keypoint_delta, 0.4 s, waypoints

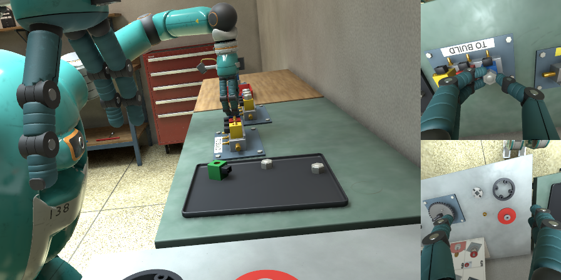R -112 79 313, 0 100 0, 18 0 98, 126, tips 0 -75 146, 12 74 147, -12 74 147. L 33 231 994, 0 100 0, 26 0 96, 14, tips 0 15 145, 12 -14 145, -12 -16 146. Base. Camera 317, -4 30 95, 99 13 0

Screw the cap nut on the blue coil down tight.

R500500500 L501499498509500476489500527t500478489i500515494m500517493 B500500500
